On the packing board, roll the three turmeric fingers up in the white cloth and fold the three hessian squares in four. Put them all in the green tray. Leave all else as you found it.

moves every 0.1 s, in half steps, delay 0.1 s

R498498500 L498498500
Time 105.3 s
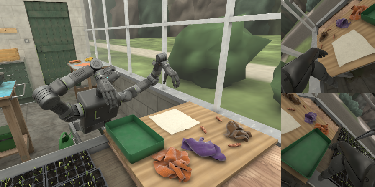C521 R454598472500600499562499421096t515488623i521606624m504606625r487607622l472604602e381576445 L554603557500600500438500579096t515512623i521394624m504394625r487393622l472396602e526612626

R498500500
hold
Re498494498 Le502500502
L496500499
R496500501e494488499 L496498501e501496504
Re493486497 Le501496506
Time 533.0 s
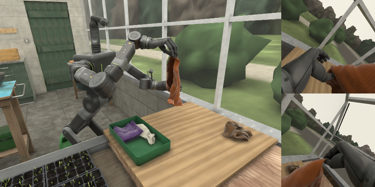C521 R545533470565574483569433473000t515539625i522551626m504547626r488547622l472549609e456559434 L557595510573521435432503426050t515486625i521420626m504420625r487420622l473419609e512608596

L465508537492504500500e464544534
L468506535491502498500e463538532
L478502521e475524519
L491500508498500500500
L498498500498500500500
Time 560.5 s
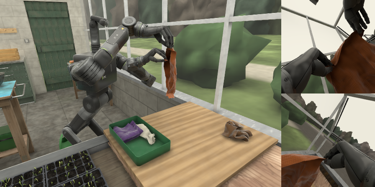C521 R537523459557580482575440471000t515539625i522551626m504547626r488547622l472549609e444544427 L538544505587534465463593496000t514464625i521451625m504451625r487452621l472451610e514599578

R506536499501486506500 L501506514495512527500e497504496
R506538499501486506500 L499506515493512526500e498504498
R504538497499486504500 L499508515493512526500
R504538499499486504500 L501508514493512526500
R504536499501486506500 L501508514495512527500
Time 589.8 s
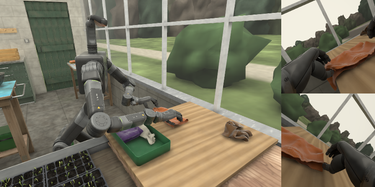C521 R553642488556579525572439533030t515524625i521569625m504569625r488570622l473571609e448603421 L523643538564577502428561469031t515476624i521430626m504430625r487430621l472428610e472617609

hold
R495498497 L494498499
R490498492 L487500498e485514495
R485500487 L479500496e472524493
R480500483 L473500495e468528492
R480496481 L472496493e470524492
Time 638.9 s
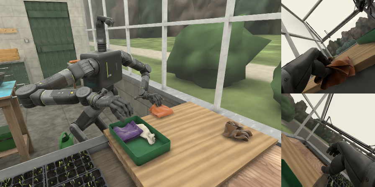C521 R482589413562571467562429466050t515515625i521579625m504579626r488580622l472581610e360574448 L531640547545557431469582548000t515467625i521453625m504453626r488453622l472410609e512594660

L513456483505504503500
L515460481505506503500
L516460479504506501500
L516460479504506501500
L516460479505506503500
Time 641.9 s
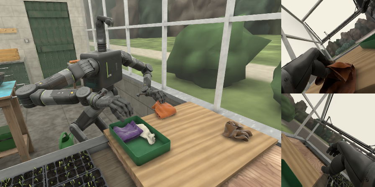C521 R482589413562571467562429466050t515515625i521579625m504579626r488580622l472581610e360574448 L535633539545555430471583547000t515467625i521453625m504453626r488453622l472410609e514596656

L493532516
L492532514e497508496
L494530513
L498522511
L497516507
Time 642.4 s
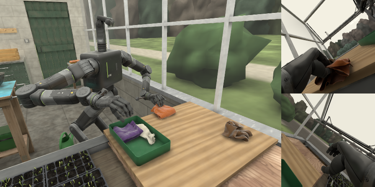C521 R482589413562571467562429466050t515515625i521579625m504579626r488580622l472581610e360574448 L533641543546553429471585545000t515467625i521453625m504453626r488453622l472410609e512599656

hold
hold
hold
hold
L502502502498500500500
L500506502
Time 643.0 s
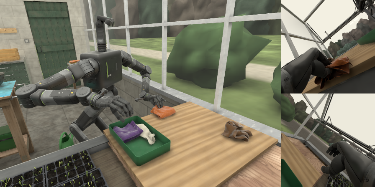C521 R482589413562571467562429466050t515515625i521579625m504579626r488580622l472581610e360574448 L533643544546553429471585544000t515467625i521452625m504453626r488453622l472410609e512599656

L496510503
L495512505
L495512507
L495510505
L493508507
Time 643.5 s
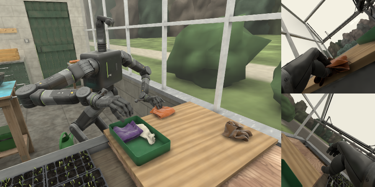C521 R482589413562571467562429466050t515515625i521579625m504579626r488580622l472581610e360574448 L531646545546553429471585544000t515467625i521452625m504453626r488453622l472410609e511600656

L492506510
L492506510
L492504510
L493502507
L497500505
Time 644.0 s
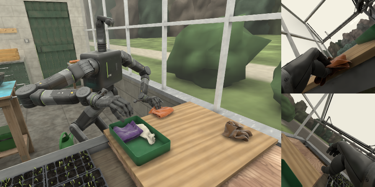C521 R482589413562571467562429466050t515515625i521579625m504579626r488580622l472581610e360574448 L529647547546553429471585544000t515467625i521452625m504453626r488453622l472410609e510600657

L500500502
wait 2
L504498501
L507496503
L509494504500498498500
L513492506
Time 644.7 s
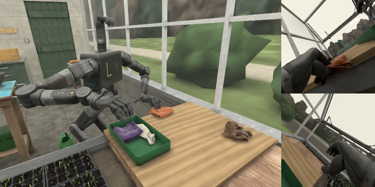C521 R482589413562571467562429466050t515515625i521579625m504579626r488580622l472581610e360574448 L529647548546553429471585544000t515467625i521452625m504453626r488453622l472410609e510600658

L515494505500498500500
L515498505
L515500505500496500500
L515500505
L511502504500496500500
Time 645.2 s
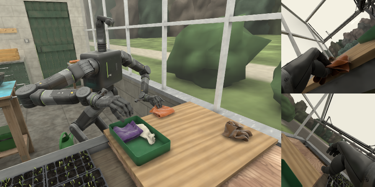C521 R482589413562571467562429466050t515515625i521579625m504579626r488580622l472581610e360574448 L533646549549552430470585543000t515467625i521452625m504453626r488453622l472410609e510599658

L509502504
L504500501
hold
hold
hold
L504500497500502502500
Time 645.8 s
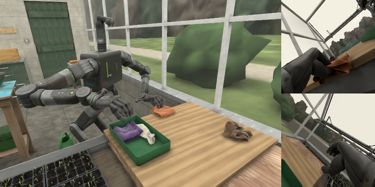C521 R482589413562571467562429466050t515515625i521579625m504579626r488580622l472581610e360574448 L534646550550552431470585543000t515467625i521452625m504453626r488453622l472410609e510599658

L505500495500504502500
L507500495500504502500
L505502493500504502500
L503500495500504500500
hold
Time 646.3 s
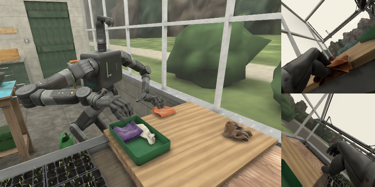C521 R482589413562571467562429466050t515515625i521579625m504579626r488580622l472581610e360574448 L535646548546553429470585544000t515467625i521452625m504453626r488453622l472410609e511599657

L502500502
hold
Lt501486496r500499500
L502498500t501492497i500500499m500497499r499494501l500504501
L504496497t500503499i501488502m499487500r498484501l501511501
Lt500510500i500480502m500478500r498480500l502514500
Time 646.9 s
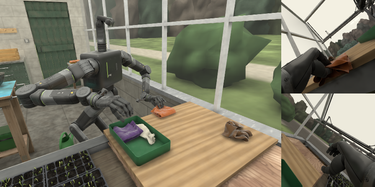C521 R482589413562571467562429466050t515515625i521579625m504579626r488580622l472581610e360574448 L535646548546553429471585544002t515467624i521451625m504448625r487447623l472415610e511598657

L504496497t500512500i500476500m500483500r500480501l501510499
Lt500508500i500485498m500488500r501490499l500505499
L502494500m500495500
L504494499r501499499
L504496497
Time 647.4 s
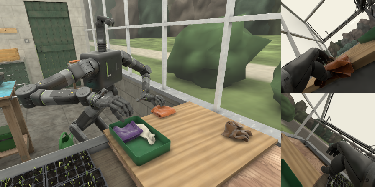C521 R482589413562571467562429466050t515515625i521579625m504579626r488580622l472581610e360574448 L535645547546553429471585544034t515478624i521429625m504429625r487429622l472426609e511598658

L504496497
L504494497
hold
L502496500
hold
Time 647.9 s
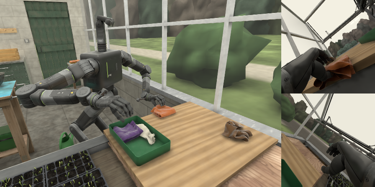C521 R482589413562571467562429466050t515515625i521579625m504579626r488580622l472581610e360574448 L535644547546553429471585544034t515478624i521429625m504429625r488429622l472426609e511598657

hold
hold
L499500504
L496500511
L493500516
L492502520
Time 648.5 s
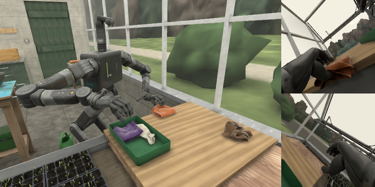C521 R482589413562571467562429466050t515515625i521579625m504579626r488580622l472581610e360574448 L534644549546553429471585544034t515478624i521429625m504429625r488429622l472426609e511597659

L490502520
L488502521
L488504521
L490504520
L490506522
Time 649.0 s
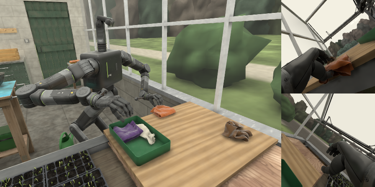C521 R482589413562571467562429466050t515515625i521579625m504579626r488580622l472581610e360574448 L531645554546553429471585544034t515478624i521429625m504429625r488429622l472426609e509595662

L490506520
L492504514
L496502511e502494502
hold
hold
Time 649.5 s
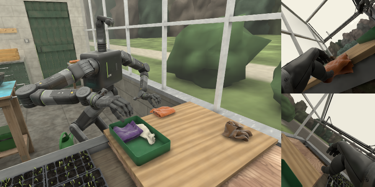C521 R482589413562571467562429466050t515515625i521579625m504579626r488580622l472581610e360574448 L529646558546553429471585544034t515478624i521429625m504429625r488429622l472426609e508594664

hold
hold
hold
L504502497t500501500i500499500m500499500r500498500l500499500
L506504497t500507500i500493500m500493500r500493500l500493500
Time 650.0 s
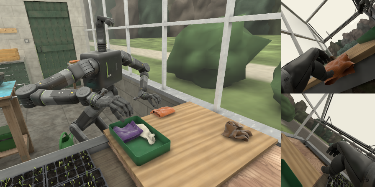C521 R482589413562571467562429466050t515515625i521579625m504579626r488580622l472581610e360574448 L529646558546553429471585544034t515478624i521428625m504429625r488428622l472426609e508594664

L506506497t500512500i500488500m500488500r500488500l500489500
L506504497t500516500i500484500m500484500r500486500l500485499
L505504495t500518500i500483500m500483500r500484500l500485497
L505504495t500516500i500486500m500485500r500485500l500487496
L504504497i500491500
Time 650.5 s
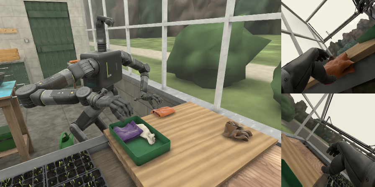C521 R482589413562571467562429466050t515515625i521579625m504579626r488580622l472581610e360574448 L530647556546553429471585544080t514501624i521405626m504406626r487406622l472404607e509595662

L506504497l500497499
L506506497
L506504497
L504504497
L506504497
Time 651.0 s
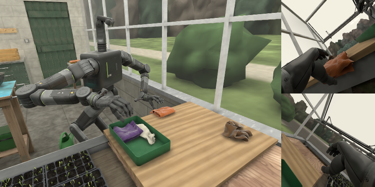C521 R482589413562571467562429466050t515515625i521579625m504579626r488580622l472581610e360574448 L531649556546553429471585544088t514505624i521401626m504402625r487402622l472401605e509596661

L506504497
L505504495
L503504495
L506504497
L506504497
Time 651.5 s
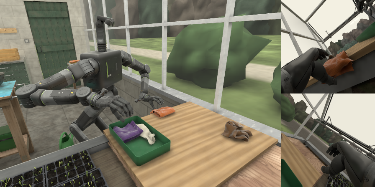C521 R482589413562571467562429466050t515515625i521579625m504579626r488580622l472581610e360574448 L532650555546553429471585544088t514505624i521401626m504402625r487402622l472401605e509597660

L504504497
L504504499
hold
L502500500
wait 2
L505502503
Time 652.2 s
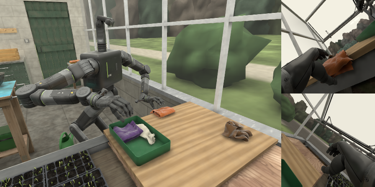C521 R482589413562571467562429466050t515515625i521579625m504579626r488580622l472581610e360574448 L532651554546553429471585544088t514505624i521401626m504402625r487402622l472401605e509598660

L511506504
L518510507
L520512508
L520514508
L522512506
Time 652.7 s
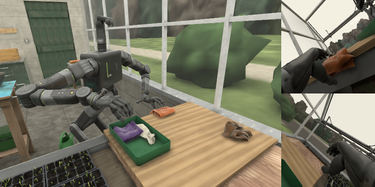C521 R482589413562571467562429466050t515515625i521579625m504579626r488580622l472581610e360574448 L535653556546553429471585544088t514505624i521401626m504402625r487402622l472401605e510598659

L525510503
L527508501
L524506497
L524504495
L520500496
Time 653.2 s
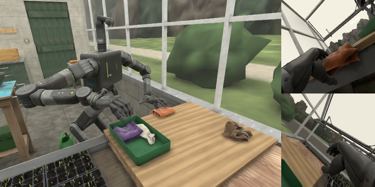C521 R482589413562571467562429466050t515515625i521579625m504579626r488580622l472581610e360574448 L542655556546553429471585544088t514505624i521401626m504402625r487402622l472401605e511598657

L516500497
hold
hold
hold
L502500500
L504500497
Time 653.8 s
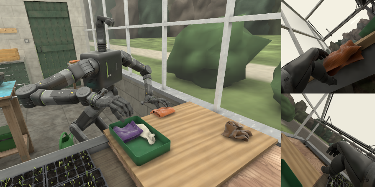C521 R482589413562571467562429466050t515515625i521579625m504579626r488580622l472581610e360574448 L544656555546553429471585544088t514505624i521401626m504402625r487402622l472401605e512598657

L505500495
L507500493
L506498491
L508498490
L508500490
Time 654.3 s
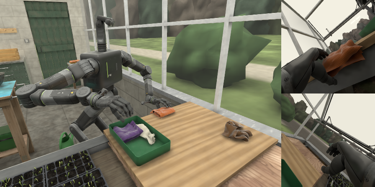C521 R482589413562571467562429466050t515515625i521579625m504579626r488580622l472581610e360574448 L545655553546553429471585544088t514505624i521401626m504402625r487402622l472401605e512599655

L508500490
L506498491500498498500
L506498491
L507500493500500500500
L505500495
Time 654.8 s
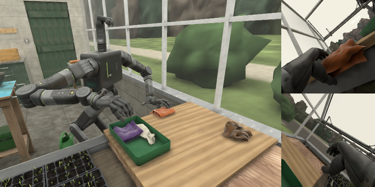C521 R482589413562571467562429466050t515515625i521579625m504579626r488580622l472581610e360574448 L547655551547553429471585544089t514505624i521401626m504402625r487402622l472401605e513600654

L504500497
hold
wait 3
L502498500
L504498497
L505500495
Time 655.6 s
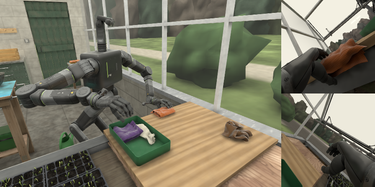C521 R482589413562571467562429466050t515515625i521579625m504579626r488580622l472581610e360574448 L547655550547553429471585544089t514505624i521401626m504402625r487402622l472401605e513600653

hold
L504500497
L504500497
L503500495
L503500495
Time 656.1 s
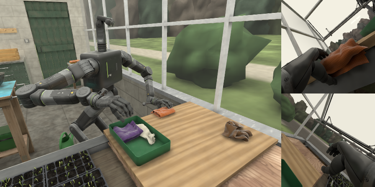C521 R482589413562571467562429466050t515515625i521579625m504579626r488580622l472581610e360574448 L548655549547553429471585544089t514505624i521401626m504402625r487402622l472401605e513601652

L503498495
L504498497
L504500497
L504500497
hold
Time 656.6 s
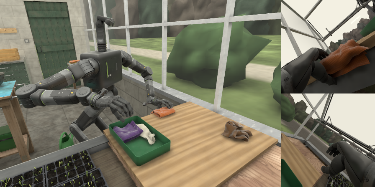C521 R482589413562571467562429466050t515515625i521579625m504579626r488580622l472581610e360574448 L549655548547553429471585544089t514505624i521401626m504402625r487402622l472401605e514601652

hold
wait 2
L500496500
L500492502
L500490502
L500490502
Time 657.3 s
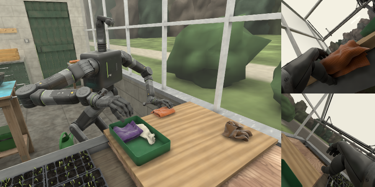C521 R482589413562571467562429466050t515515625i521579625m504579626r488580622l472581610e360574448 L549654548547553429471585544089t514505624i521401626m504402625r487402622l472401605e514601652

L500488500
L498488502
L498490502
L496492503
L496492503
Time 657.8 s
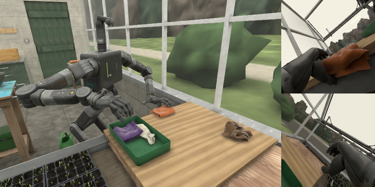C521 R482589413562571467562429466050t515515625i521579625m504579626r488580622l472581610e360574448 L548651548547553429471585544089t514505624i521401626m504402625r487402622l472401605e513599654

L495492505
L495492505
L495492505
L496490503
L496490503
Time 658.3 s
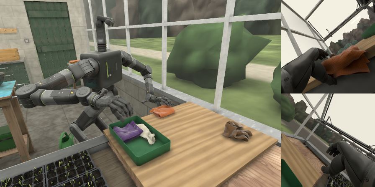C521 R482589413562571467562429466050t515515625i521579625m504579626r488580622l472581610e360574448 L546649549547553429471585544089t514505624i521401626m504402625r487402622l472401605e513598656

L496490501
L498490500e507490503
L498488500
L500490500
L500494500
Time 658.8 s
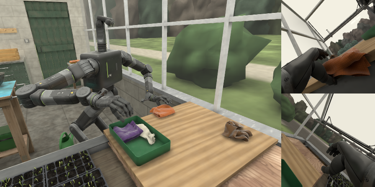C521 R482589413562571467562429466050t515515625i521579625m504579626r488580622l472581610e360574448 L545646549547553429471585544089t514505624i521401626m504402625r487402622l472401605e514596657

L500496500
hold
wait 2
L500500500
L498500498
L493498495500502502500
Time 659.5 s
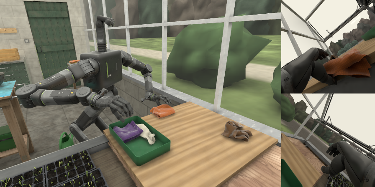C521 R482589413562571467562429466050t515515625i521579625m504579626r488580622l472581610e360574448 L545646549547553429471585544089t514505624i521401626m504402625r487402622l472401605e514596657

L493498493
L493500495
L493500495
L493498495
L491496494
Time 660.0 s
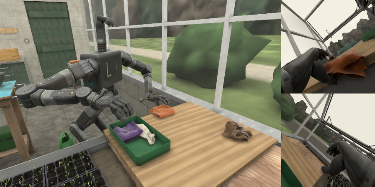C521 R482589413562571467562429466050t515515625i521579625m504579626r488580622l472581610e360574448 L542646548546553429471585545089t514505624i521401626m504402625r487402622l472401605e513597656

L491496494
L493496495
L493496495
L493496497
L495496497
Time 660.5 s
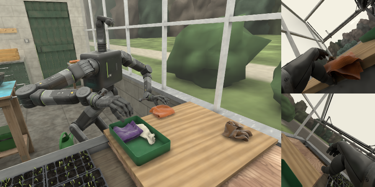C521 R482589413562571467562429466050t515515625i521579625m504579626r488580622l472581610e360574448 L540645546546553429471585545089t514505624i521401626m504402625r487402622l472401605e513597656

L498498498
hold
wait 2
L502498502
L504498501
L509496502
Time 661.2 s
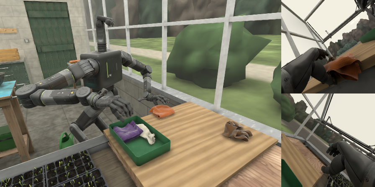C521 R482589413562571467562429466050t515515625i521579625m504579626r488580622l472581610e360574448 L539644546546553429471585545089t514505624i521401626m504402625r487402622l472401605e513597656

L511496506
L512496508
L511494506
L509494504498500500500
L507496505
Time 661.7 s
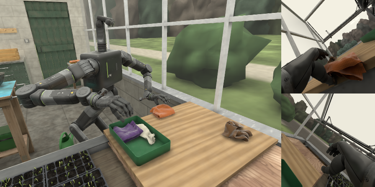C521 R482589413562571467562429466050t515515625i521579625m504579626r488580622l472581610e360574448 L541643547546553429471585544089t514505624i521401626m504402625r487402622l472401605e513596657

L507498503
hold
hold
L500502502t501499500m500501500l500501500
Lt501495500i500504500m500505500r500504500l500504502
L499504504t500495500l500502501
